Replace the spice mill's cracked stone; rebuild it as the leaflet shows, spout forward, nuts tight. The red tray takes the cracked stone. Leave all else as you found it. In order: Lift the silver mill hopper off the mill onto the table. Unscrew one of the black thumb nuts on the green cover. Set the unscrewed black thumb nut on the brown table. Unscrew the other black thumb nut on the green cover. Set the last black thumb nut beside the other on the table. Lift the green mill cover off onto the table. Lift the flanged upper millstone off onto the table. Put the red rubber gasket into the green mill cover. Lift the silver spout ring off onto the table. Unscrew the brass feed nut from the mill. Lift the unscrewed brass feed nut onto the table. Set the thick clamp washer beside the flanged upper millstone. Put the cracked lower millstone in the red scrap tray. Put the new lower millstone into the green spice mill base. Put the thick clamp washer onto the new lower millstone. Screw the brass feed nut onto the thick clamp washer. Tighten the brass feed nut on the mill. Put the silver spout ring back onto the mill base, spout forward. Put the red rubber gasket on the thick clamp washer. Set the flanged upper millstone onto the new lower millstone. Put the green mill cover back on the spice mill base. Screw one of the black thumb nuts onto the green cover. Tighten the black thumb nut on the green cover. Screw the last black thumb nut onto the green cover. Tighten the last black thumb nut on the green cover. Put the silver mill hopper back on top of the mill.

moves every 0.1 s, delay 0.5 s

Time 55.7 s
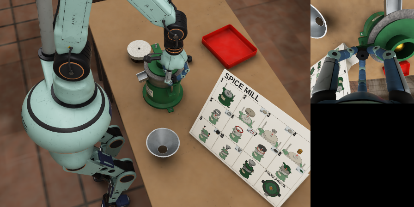C555 R513769463500600500539500592027t500479647i518511647m481511647e451646465

R500499500500481500500i470482478
R500499500500461500500
R500499501500454500500t500523487i470481477m529485479
R500499501500453500500
R499499501500453500500
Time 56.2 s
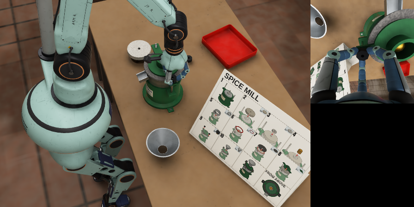C555 R513770463500600500539500592024t500480645i517510646m483510645e451646465

R499499501499453500500
R499499501499453500500
R499499501500453500500i471481478m530487480
R499499501500453500500
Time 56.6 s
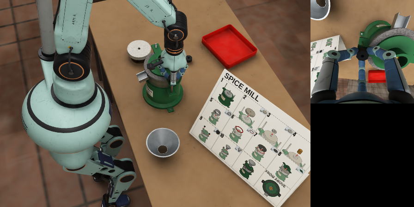C555 R513770463500600500494500600024t500480645i517511646m482509645e451646465

R498499501500458500500
R498499501500474500500
R498499501500491500500
hold
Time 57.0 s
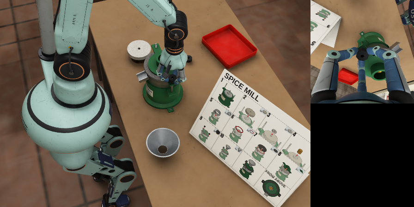C555 R513770464500600499430500572023t500480645i517510646m482509645e451646465

hold
R499500500500500500500
hold
hold
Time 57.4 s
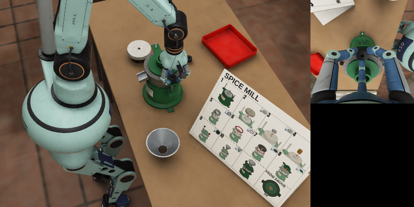C555 R513769464500600500402500522024t500480645i517510646m483509645e451646465

hold
R500500500500500500500
hold
hold
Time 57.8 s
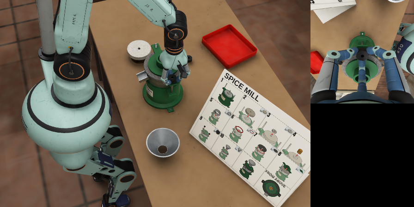C555 R513770464500600499402500519023t500480645i517510646m483509645e451646465

hold
R499499500500501500500t500517491i478486486m522491487
R498499501500502500500t500505498i493495497m507497497
R498499501501503500500t500499500i501501500m499500500
R499499500501506500500t500497500i502502500m497502500
R499500500500521500500t500497500i502503500m497502500
R500500500500539500500
R501500500500548500500t500500499i501501500
R501500499500551500500i502501500m499501500
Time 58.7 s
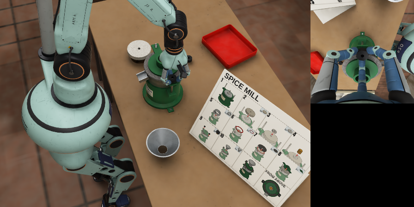C555 R513769464500600499402500521025t500479645i518510646m483509645e451646465

R500500499500551501500t500499500i502501500m498502501
R500500500500553501500t500498501i502501500m498502501
R500500500500552500500t500498501m498502501
R500500499500552500500t500498501
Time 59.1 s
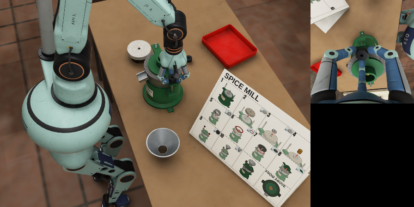C555 R513769464501600500414500551032t500475646i521512646m480511645e450646465

R500500499500551500500i501500500
R500500499500552500500m499500500
R500500499500552500500
R499500500500551500500
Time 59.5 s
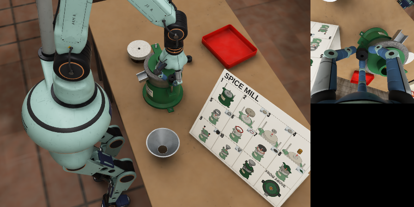C555 R513769464500600500475500597035t500475646i522513646m478513646e451646465

R499500500500552500500
R499500500500552500500
R500500500500552500500
R500500500500552500500
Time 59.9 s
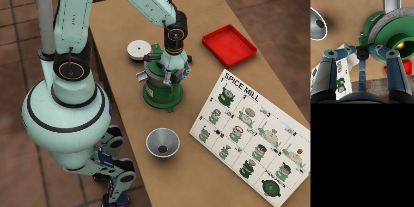C555 R513769463500600500552500585038t500473647i523513646m477514646e451646465

R499500500501552500500
R499500500501552500500
R499500500500552500500
R499500501500551500500
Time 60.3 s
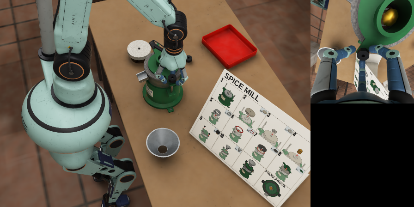C555 R513769463500600500597500524038t500473647i524513646m476513646e451646465

R500500501500553500500
R500500500500552500500
R500500500500551500500
R500500501500552500500
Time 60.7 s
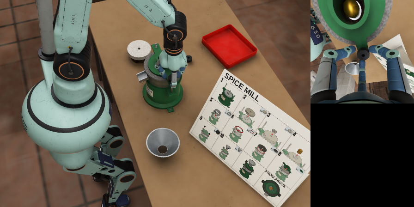C555 R512769463500600501585500447038t500473647i524513646m476513646e451646465

R500500501500551500500
R500500501500551500500
R500500501500551500500
R501500500500552500500
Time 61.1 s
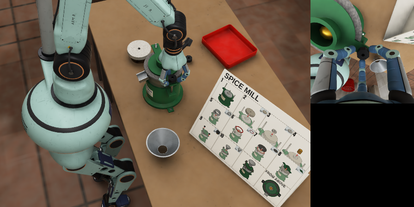C555 R512769463500600500522500403038t500473647i524513646m476513646e450646465

R501500500500552500500
R501500500500549500500
R500500500500529500500
R500500500500510500500
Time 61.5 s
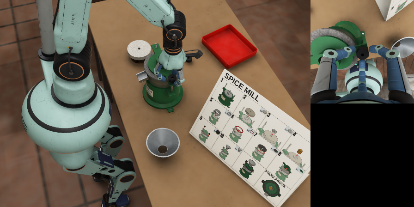C555 R512769464500600500447500415038t500473647i524513646m476513646e450646465

hold
hold
R500500500500499500500t500505500i495498500m504498500
R500500500500498500500i492496500
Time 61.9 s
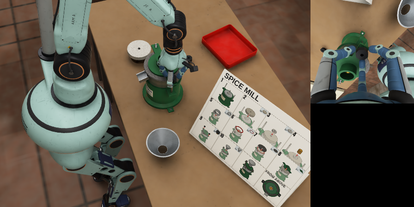C555 R513769464501600500403501477038t500473647i524513646m476513646e450646465

R500500500500498500500t500505500i496498500m504498500
R500500500500498500500t500501500i496498500m504498500
R500500501500498500500i501500500m504498500
R500500501500495500500m504498500
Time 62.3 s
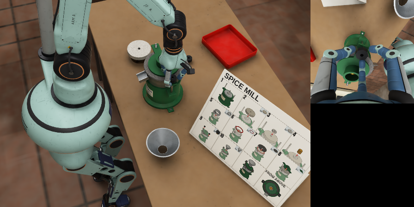C555 R513769464501600500401501486038t500473647i524513646m476513646e450646465

R499500500500479500500t500509497i490493495m508495496
R499500500500462500500t500517493i480488489m516490490
R499500500500453500500i480488489m516491490
R499499500500449500500t500517492i480487488m516491490
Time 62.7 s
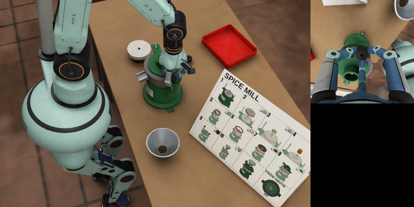C555 R513769464501600500401501483029t500477647i519512647m481511646e450646465

R499499500500449500500t500519491i478485487m518489489
R499499500500449500500t500520490i475484484m520488487
R499499500500449500500t500521489i474483483m521487486
R499499500500447500500
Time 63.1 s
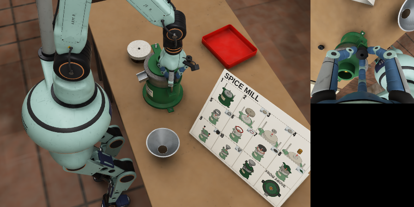C555 R513769464501600500411501454025t500478647i518511646m484509645e450646465

R499499500500448500500m521486486
R499499500500448500500
R499499500500448500500
R499499500499447500500
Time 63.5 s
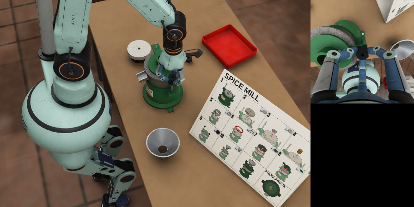C555 R513769464501600500469500405024t500479646i518512646m485510645e450646465

R499499500499448500500
R499499500500448501500i475481483
R499499500500448501500
R499499500500448500500
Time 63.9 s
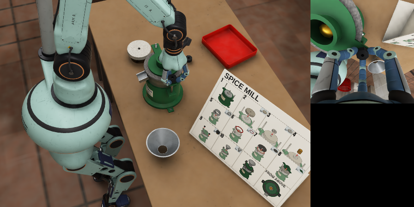C555 R513769463500600501546500411024t500480646i517512646m485510645e450646465

R499499500500448500500
R498499500500449500500
R498499500500448500500
R499499500499448500500
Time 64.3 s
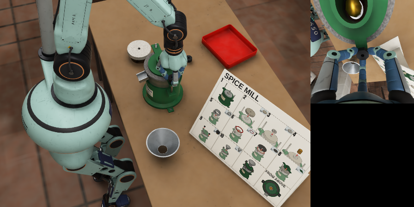C555 R513769463500600500596500471024t500480646i517513646m485510645e451646465

R499499500499448500500
R498499500500448500500
R498499500500448500500
R499499500499448500500
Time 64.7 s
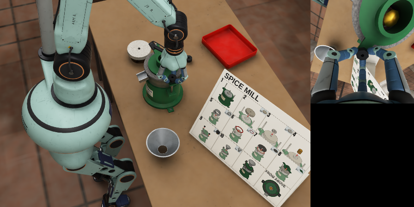C555 R513769463500600500588499548024t500480646i517512646m485510645e451646465

R499499500499448500500t500520490i477480483
R499499500500448500500
R499499500500448500500
R498499500500447500500
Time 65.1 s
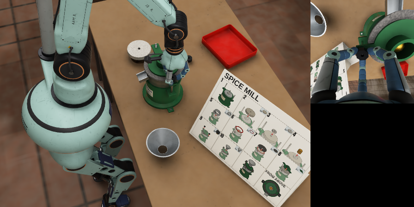C555 R513769464500600500527500596024t500480646i517512646m484510645e451646465

R498499500500447500500
R499499499500452500500
R499499500500470500500
hold
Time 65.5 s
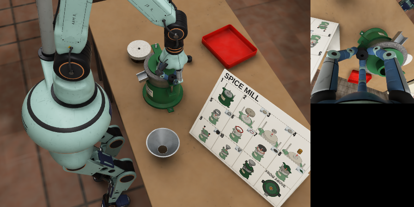C555 R513769464500600500451500587024t500479646i517512646m484510645e451646465

Rt500518491i479483485m519489488
R500499500500500500500t500515493i483485489m514492492
Rt500511495i487489492m511494494
Rt500504498i495496498m504498498
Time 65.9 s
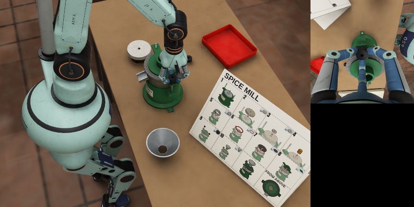C555 R513769464500600500404500528024t500479646i517511646m484509645e451646465

R500499499500501500500t500499500i501501500m499500500
R500500499500502500500t500497500i502502500m498501500
R500500500500506500500t500496500i504502500m496502500
R500500500500522500500
R500500500500539500500t500499500m497502500
R500500499500548500500t500499500i502501500m497502500
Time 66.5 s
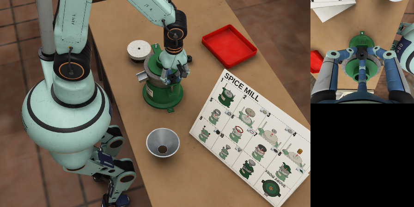C555 R513769464500600500402500519025t500478646i518511646m484509645e450646465

R501500499500551500500m497502501
R501500500500551500500
R500500500500552500500i501500500
R500500499500552500500m499500500
